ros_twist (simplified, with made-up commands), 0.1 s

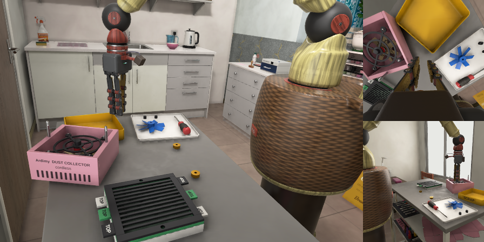R 682 35 141, -1 0 -100, -36 -93 1, 23. Camera 510 848 434, -4 -93 -37, -100 2 7

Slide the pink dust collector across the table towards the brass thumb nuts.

twist: {linear: {x: 0.182, y: 0.125, z: -0.006}, angular: {x: -0.01, y: -0.04, z: 0.61}}
gripper: {position: 0.023}
